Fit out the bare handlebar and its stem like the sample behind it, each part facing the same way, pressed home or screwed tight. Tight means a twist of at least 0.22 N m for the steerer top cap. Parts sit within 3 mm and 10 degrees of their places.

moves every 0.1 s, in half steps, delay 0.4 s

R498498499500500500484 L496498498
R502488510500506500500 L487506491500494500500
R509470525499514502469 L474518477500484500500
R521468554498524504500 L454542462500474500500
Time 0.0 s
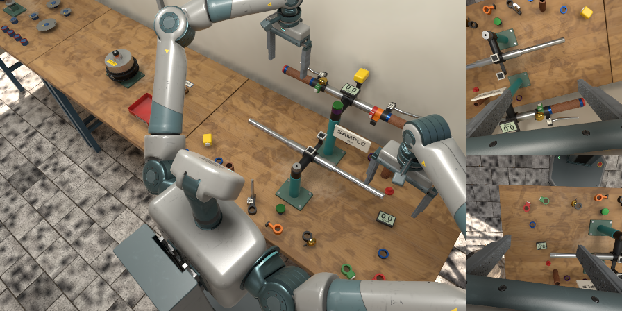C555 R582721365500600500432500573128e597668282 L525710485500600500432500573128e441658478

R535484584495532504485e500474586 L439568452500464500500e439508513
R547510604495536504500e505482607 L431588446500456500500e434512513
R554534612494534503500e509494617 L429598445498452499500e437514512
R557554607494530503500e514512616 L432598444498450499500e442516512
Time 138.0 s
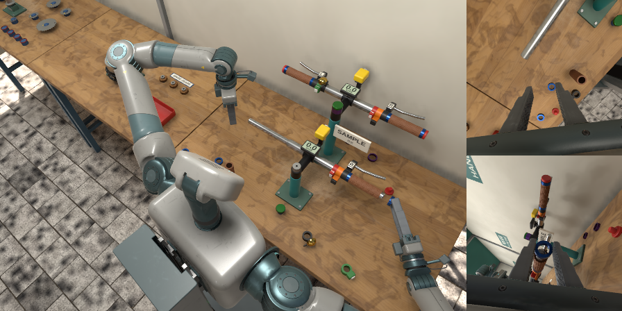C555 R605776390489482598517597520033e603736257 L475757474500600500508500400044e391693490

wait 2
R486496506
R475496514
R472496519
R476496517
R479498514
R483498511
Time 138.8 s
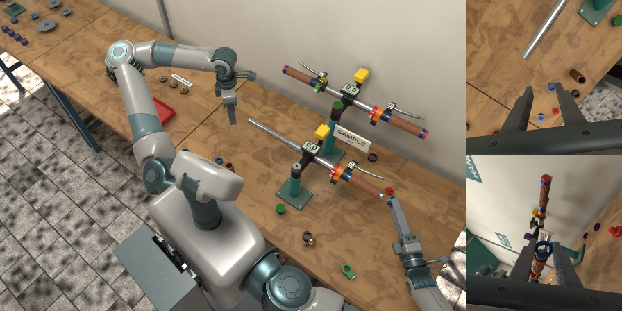C555 R604776391489482598517597520033e603737258 L475756474500600500508500400044e391693490

R487498507502500501500
Re506496510
hold
hold
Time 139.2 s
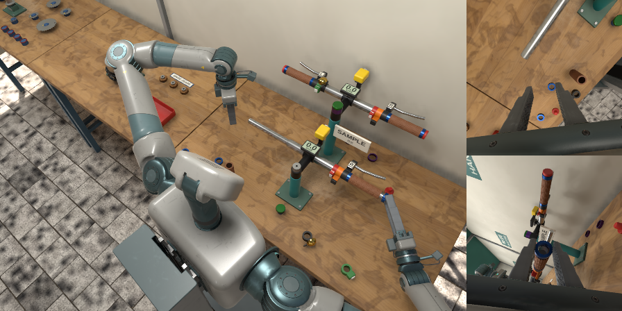C555 R600775394489482598517597520031e604738259 L475757474500600500508500400044e391693490

hold
hold
R491498504
R486498509
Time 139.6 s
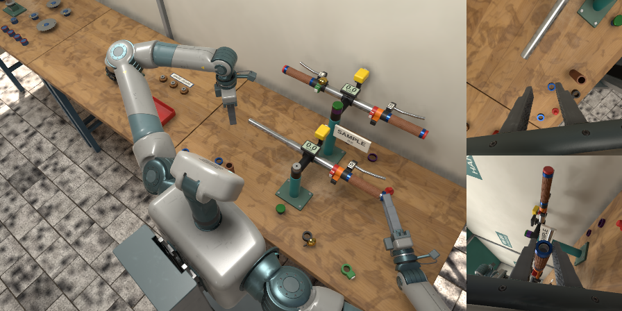C555 R599775395490481598516597520031e604738260 L475756474500600500508500400044e392693490

hold
hold
hold
hold
hold
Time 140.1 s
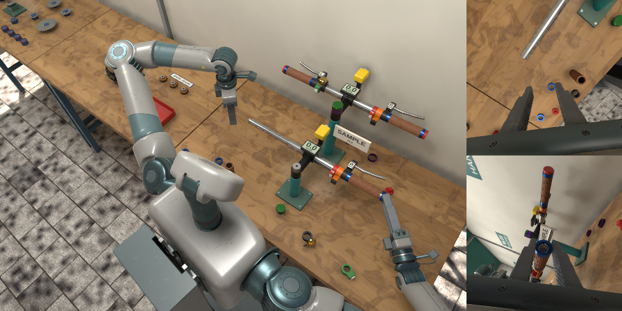C555 R598775395490481598517597520031e604738260 L475756473500600500508500400044e392693490

R495496502
R497498501500498500511
R498496499
hold
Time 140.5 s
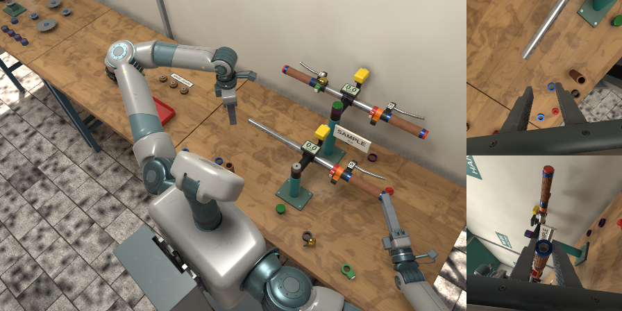C555 R598775395490481598517597520031e604738260 L475756474500600500508500400044e392693490

hold
R501500494
R502504474
R503508452
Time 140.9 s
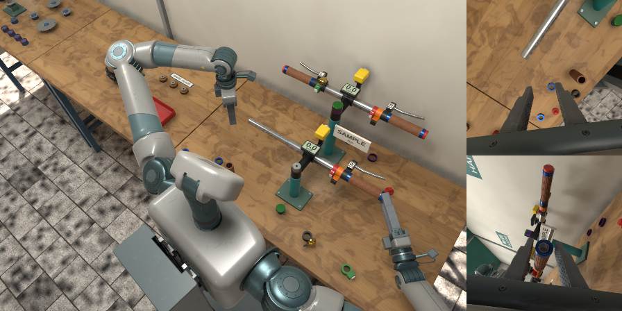C555 R598775395489481598516597520042e604738261 L475757474500600500509500400044e391693490

R504512432499500497500
R507512427498500495509
R523512447497498485500
R541508478493496474512
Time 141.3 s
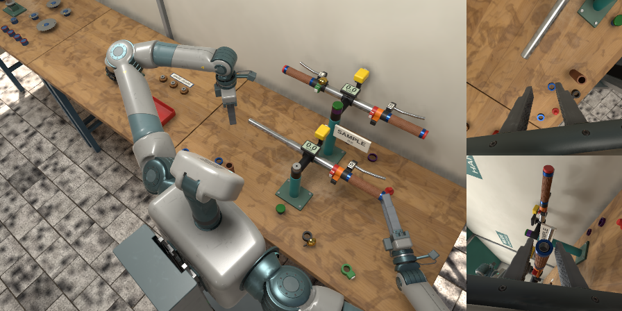C555 R599776392490481598516597520042e603737258 L475757474500600500508500400044e391693490

R553504523490494463500
R554498557489492456500e531484552
R548494577490492454500e539486572
R542492583492492455500e540486579
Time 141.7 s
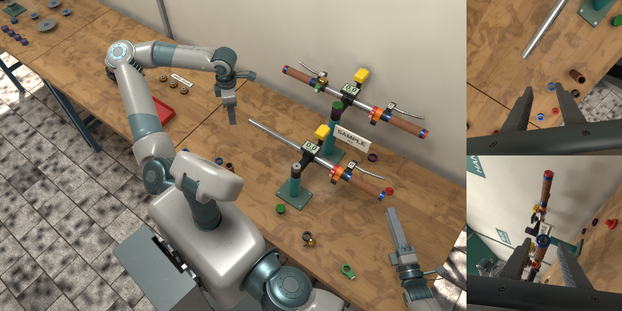C555 R602778382487484598524595519056e600736251 L475756473500600500508500400044e391693490

R537494585492490455500e537486580
R533496583492490455500e535484584
R529498583492488455500e533482587
R525500581494488456500e532478594
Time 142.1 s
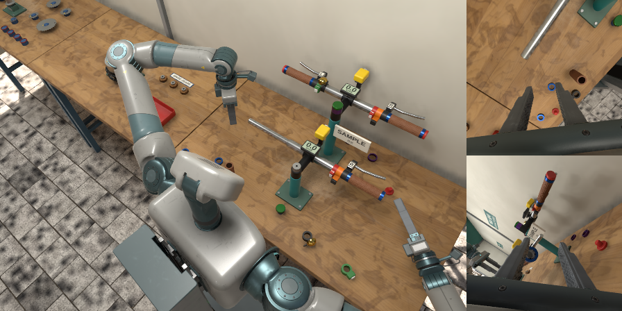C555 R611778394479494598547587515056e605733261 L475756474500600500508500400044e392693490

R523502582495486454500e529482596
R521502581496484455500e523478598
R517504579495482457500
R513510579495482457500
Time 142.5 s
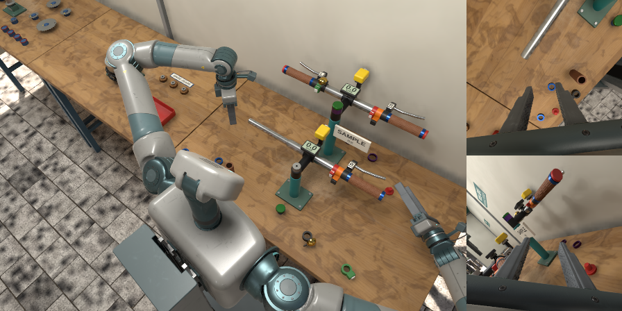C555 R616778408472504596567573517056e611730276 L475757474500600500508500400044e391693490

R511518578497482458500
R508522579497480458500
R504526579499478459500
R499532579499478459500
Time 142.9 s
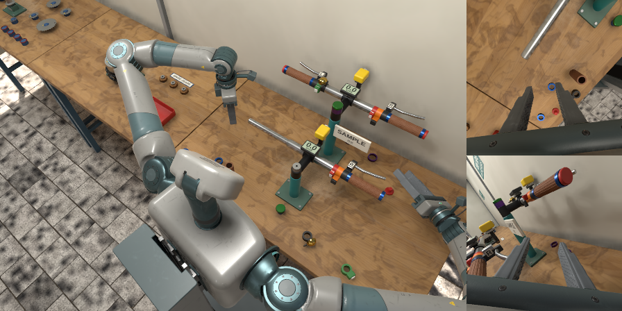C555 R620779422464514592581554523056e614726292 L475756474500600500508500400044e391692491

R496540577499478459500
R491548574498476461500e486514617
R485556571499476463500e481522619
R482562565501476464500e476530614
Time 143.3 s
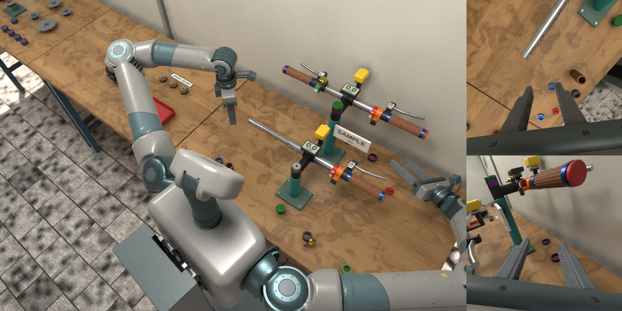C555 R621784436457525587588532534056e615726311 L475757474500600500508500400044e391692491

R478562554501478469500
R478560543500480473500
R481548528501484480500
R485538519500488487500
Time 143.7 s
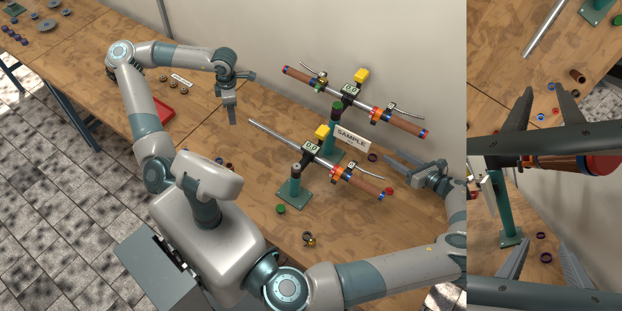C555 R619794449452535580587513547056e612730330 L475757474500600500508500400044e391693490

R491520509
R494510503
hold
hold
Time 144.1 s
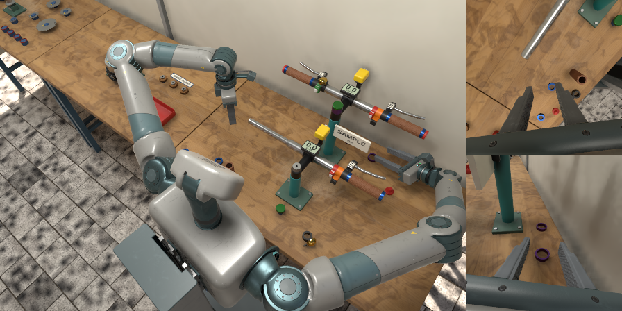C555 R616803455448541575583501556056e609735341 L475757474500600500508500400044e391693490

hold
hold
hold
R500498496
hold
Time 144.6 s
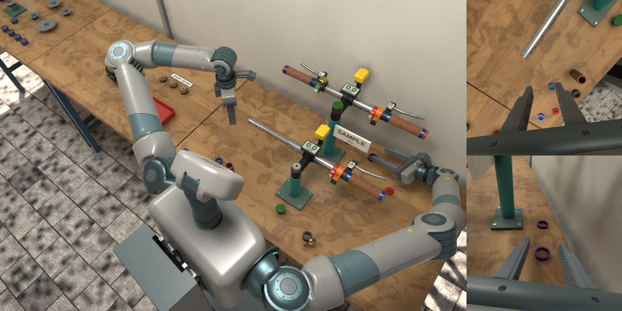C555 R615804456448542574582500557056e608736343 L475757474500600500508500400044e391693490

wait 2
R494518508
R486538518501500498500
R481550524
R482546522
R486534518
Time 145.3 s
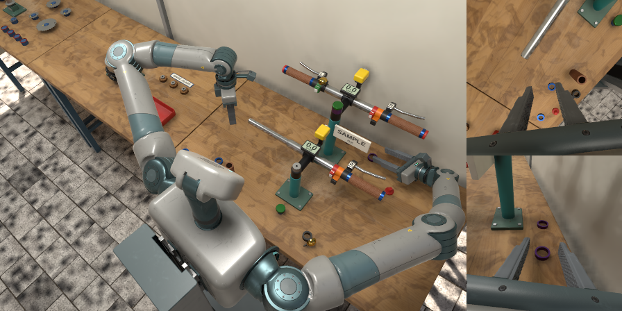C555 R615805456448542574582500557056e608737343 L475757474500600500508500400044e391693490

R488522510
R494512503
hold
R498500499
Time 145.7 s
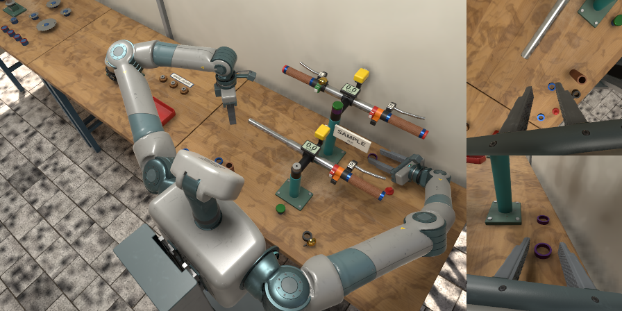C555 R613813460448542574582500557056e605744348 L475757474500600500508500400044e391693490

R498498499500500500460
R498498499500500500460
R497496496500500500460
R497496496500500500490
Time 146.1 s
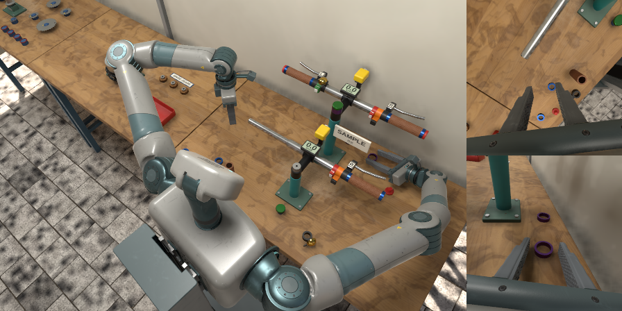C555 R612815461448542575582500557056e604745349 L475757474500600500508500400044e391693490

R499496497500500500490
R499498497500500500490
hold
hold
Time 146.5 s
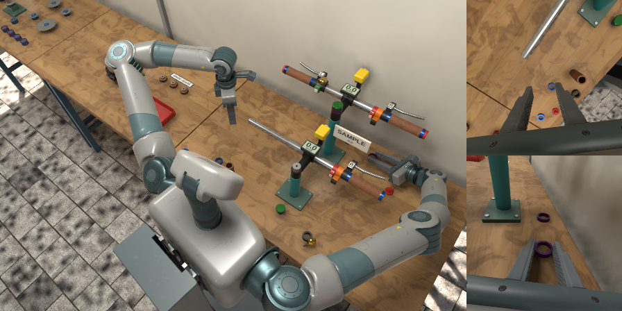C555 R612815461448542574582500557035e604745349 L475757474500600500508500400044e391693490

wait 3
R499476497
R498452495
R499420493504500502500e517446480
R500400487509500505500e521444468
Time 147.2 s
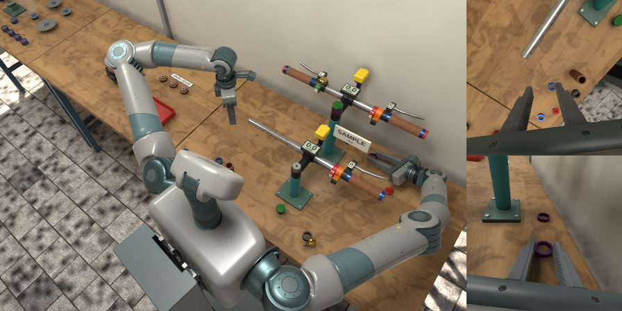C555 R612815461448542574582500557035e604745349 L475757474500600500508500400044e391693490

R500382473517500511500e525452448
R502370458526498516500e526462432
R500368444530498520500
R496368435532498521500
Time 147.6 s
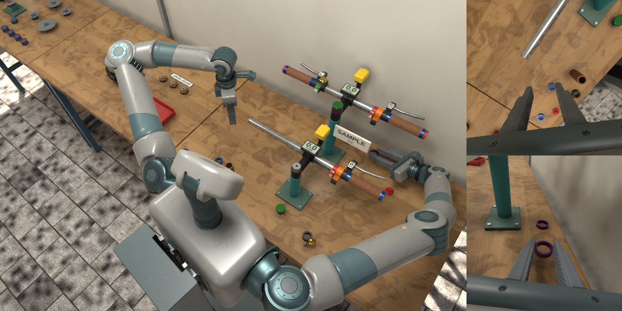C555 R612804461448541575582500557035e607737345 L475757474500600500508500400044e391693490

R491374427531498518500
R484378422529496518500
R476382417527496514500e513482401
R465388416523496512500e508470403
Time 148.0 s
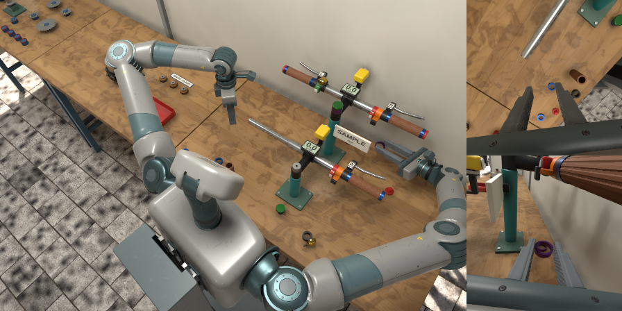C555 R612783453445523580582499557035e612731330 L475757474500600500508500400044e391693490

R452392419518496509500e505466403
R440398421512496506500
R425408427508494502500
R414416432504494497500
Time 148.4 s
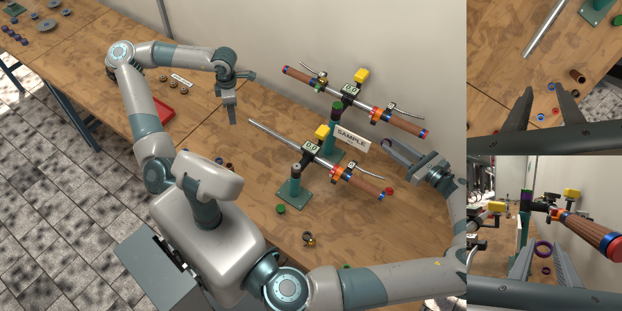C555 R609763439443506582582497557035e615727312 L475757474500600500508500400044e391694490

R401428444498492495500e489448431
R390438451493492492500
R379452464489492487500
R372464474483492484500
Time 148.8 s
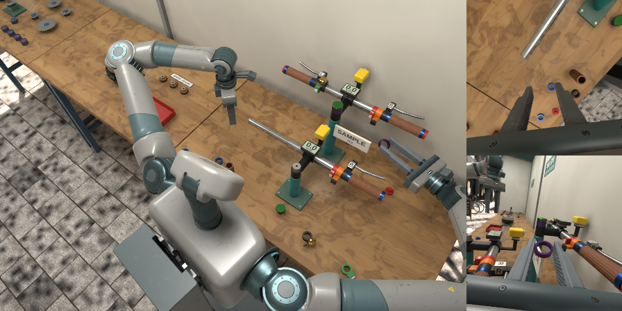C555 R597747427441500581581496559035e615721294 L475757474500600500508500400044e391693490

R367478482479490480500e488416498
R365490490474490477500
R363502498470488475500
R364514506466488473500
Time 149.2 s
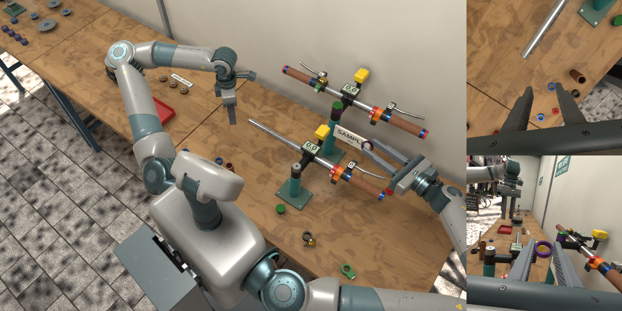C555 R578738420438508578578494562035e612711285 L475757474500600500508500400044e391693490

R370528511465488473500
R378540513465488473500e451360619
R389554514465488473500
R402564514468488474500
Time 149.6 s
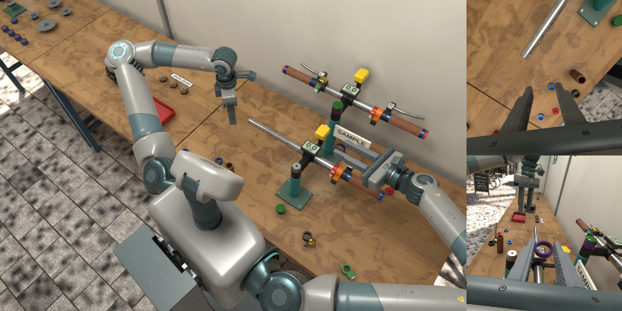C555 R555737419436529571573495568035e609693291 L475757474500600500508500400044e391693490

R424570512474490480500
R447568511484494487500
R470558505492496494500
R485544499
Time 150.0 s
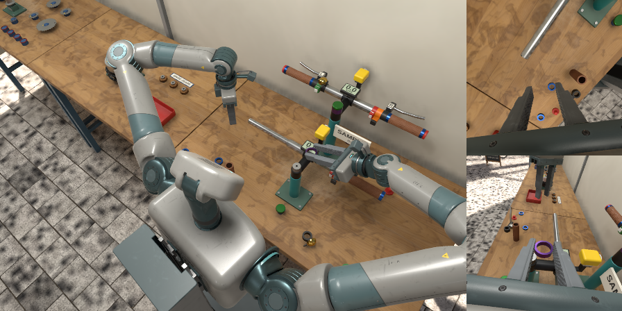C555 R535746422438553558567498574035e600670311 L475757474500600500508500400044e391693490

R493526496
R497510496
hold
hold
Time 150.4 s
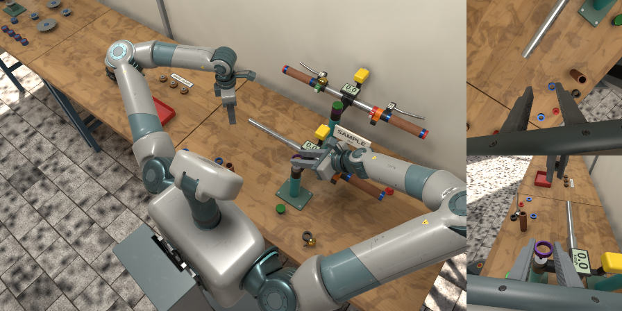C555 R528757424439561552565500576035e598668324 L475757474500600500508500400044e392693490

hold
hold
R501514498
R501528498497500501500
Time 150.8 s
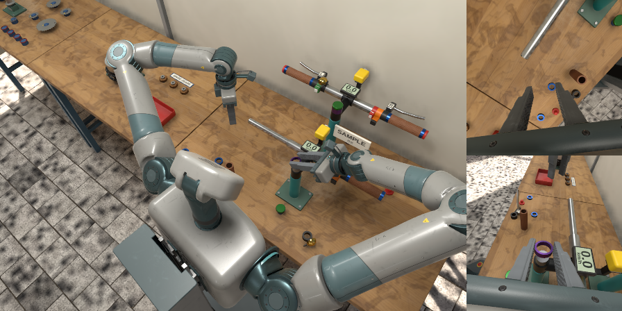C555 R527758424439561552565499576035e598669325 L475757474500600500508500400044e391693490

R501532498
R501524498
R504516493
R506508488504500502500
R508506489511500510500
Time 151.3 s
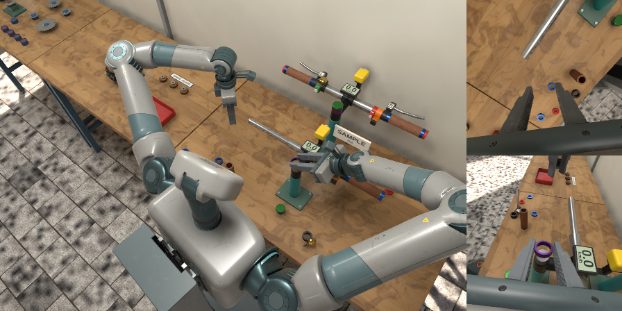C555 R528761424439561551565500576035e599672327 L475757474500600500508500400044e391693490

R507506490518500521500
R504504493521500525500
R503502495520502522500
R502500496513502514500
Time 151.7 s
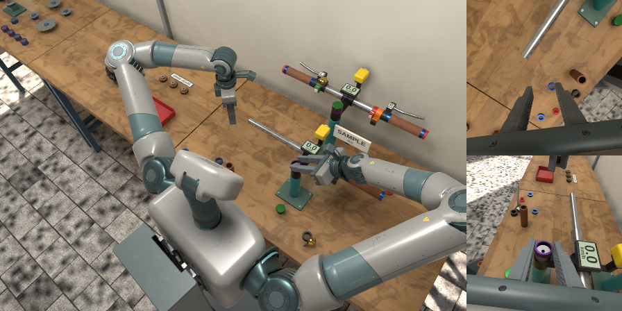C555 R528763424439560552565500576035e602677325 L475757474500600500508500400044e391693490

hold
hold
R499498497
hold
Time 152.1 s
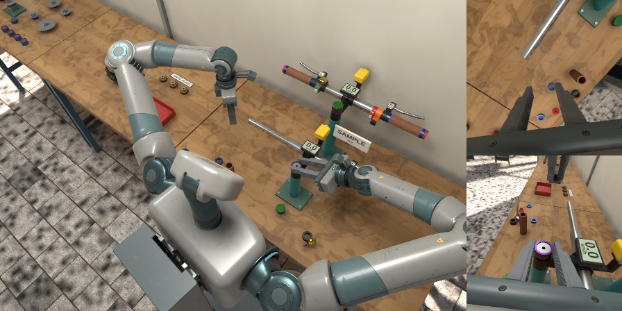C555 R529765423432545558565500576035e611696317 L475757474500600500508500400044e391693490

hold
R499508497
R499518497
R499522497
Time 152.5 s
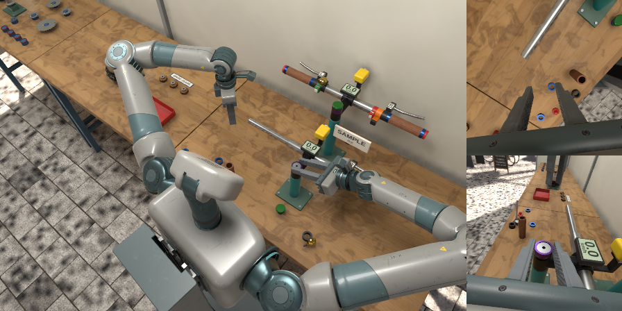C555 R529765423432543559565500576035e611698316 L475757474500600500508500400044e391693490

R499520497
R499512497
hold
hold
hold
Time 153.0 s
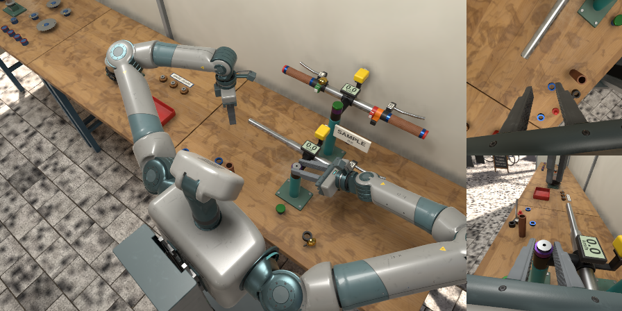C555 R529768423431543559565500576035e612701317 L475757474500600500508500400044e391693490

R499506497
R499500497498500499510
R499500497498500499509
R499496497
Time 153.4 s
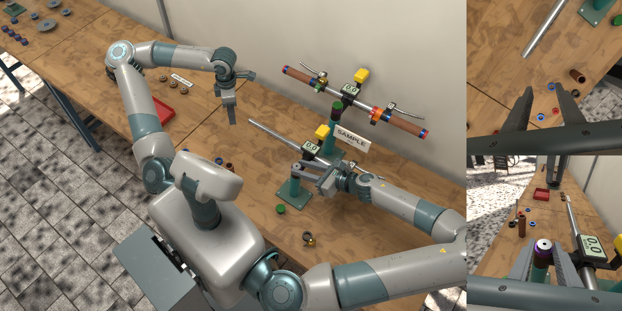C555 R529768423431542559565500576035e612702316 L475757474500600500508500400044e391693490

hold
R501494494 L499496493500500500505
R509476487 L512486477
R522454480e491456470 L527476458500500500503
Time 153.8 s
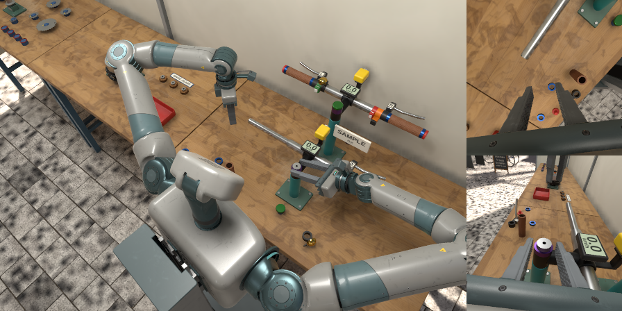C555 R529768423431543559565500576044e612701317 L475757474500600500508500400044e391693490

R534438470 L545472427
R543434461499500497500 L557474404500502500500
R564446447495500493500 L566482388500508500500e610430497
R586462434491498491500 L573490382500516500500e625428491
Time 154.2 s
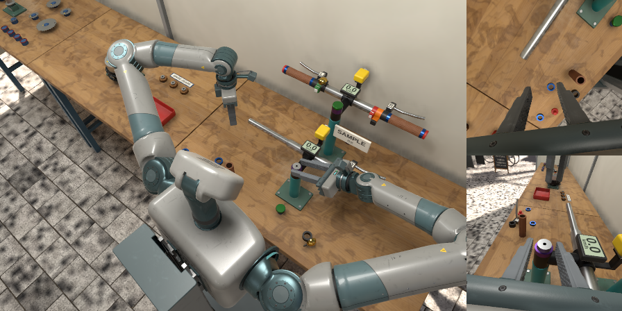C555 R530765422431543559565500576044e612698314 L477755471500600500509500400052e394691491

R602476425489500487500e482466405 L572498380500526500500e634434486
R610486420489500487500e488496399 L574504381500536500503e641444481
R602492427489500487500e495518407 L572510380498542499500e643456478
R588494435490500488500e497528424 L571514381498546499500e645466472
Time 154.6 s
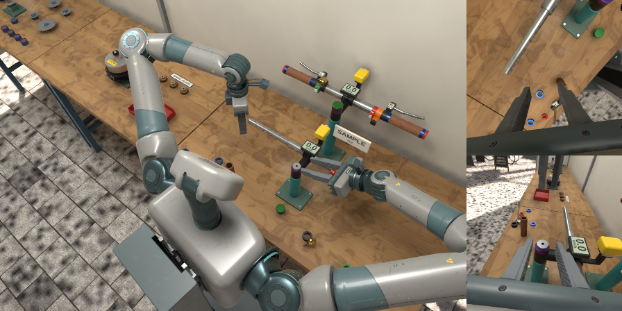C555 R541755414433546558565500576044e608686302 L487752454500600501505501400052e411679490

R566496451491500491500e499532445 L568520387498548499500e646478468
R547496466e502530462 L565524392498548499500e644488462
R525498482496500495500e503520481 L564528396498548499500e638498460
Re503510495 L562530399498548499500e636506456
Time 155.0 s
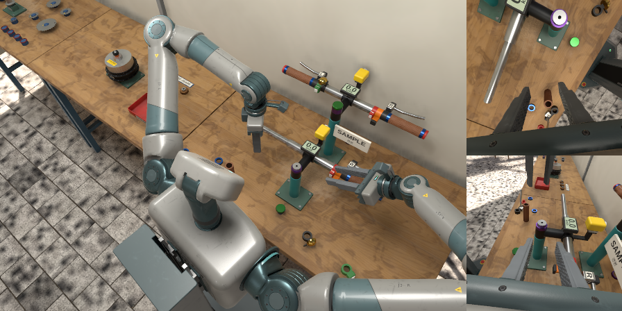C555 R558753402436554555565500576044e606687285 L500753434500600501482501402055e435670486

R499500497 L559536400498548499500e633514452
L557542404498548499500e629522448
L557550404498548499500e625530446
L556556405498548499500e623540442
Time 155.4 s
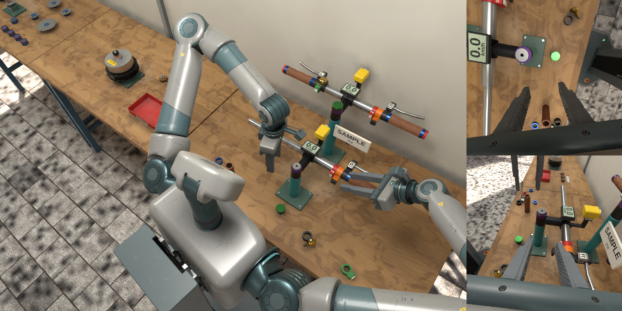C555 R565753397438557553565500576044e606690280 L512758416500600501455501411055e460668479

L555566407498548499500e619550440
L553576412498548499500e614560438
L550588418498546499500e607568438
L543598426498542499500
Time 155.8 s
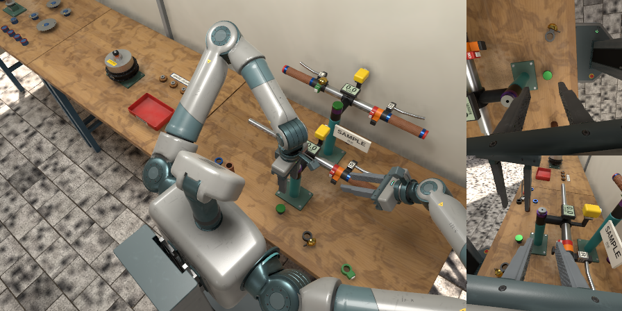C555 R565753397438558553565500576044e606691280 L523766400499600501432500427055e483672469

L535608437499536497500
L528612451499526497500
L518604466499516497500
L510590481
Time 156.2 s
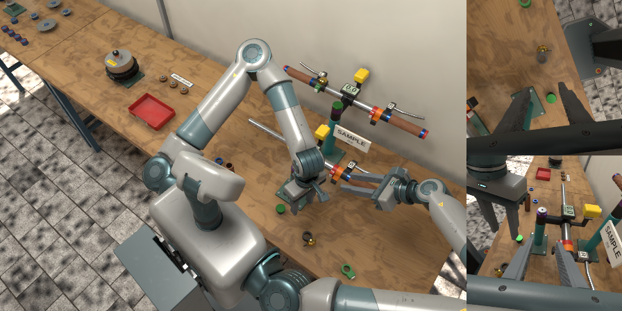C555 R565753397438558553565500576044e606690280 L532780386499600501414499448055e502682458

L503568490
L500550496
L498528499e508516493
Le504506497
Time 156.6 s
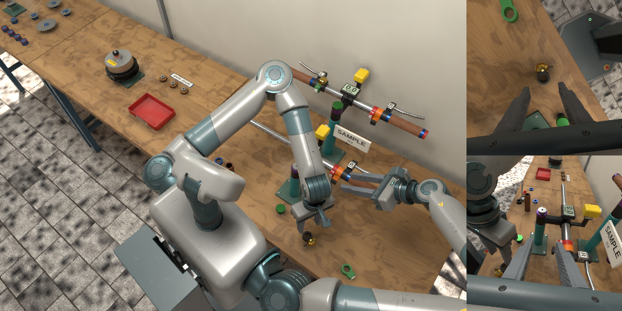C555 R565753397438558553565500576044e606690280 L536799379499600501409500459055e513696452

hold
hold
hold
R497498501
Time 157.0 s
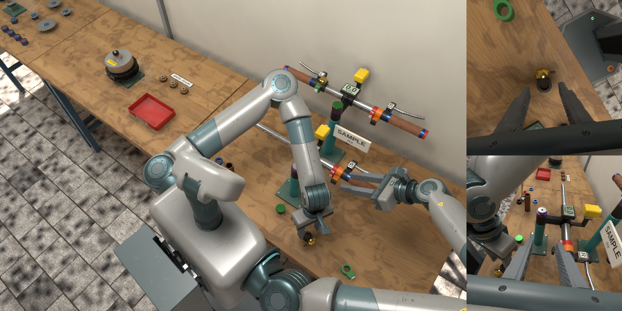C555 R565753397438558553565500576044e606690280 L537806378500600501409500460055e515700450

hold
R496498503 L495498502
hold
R494498503
R495498502 L496500503
hold
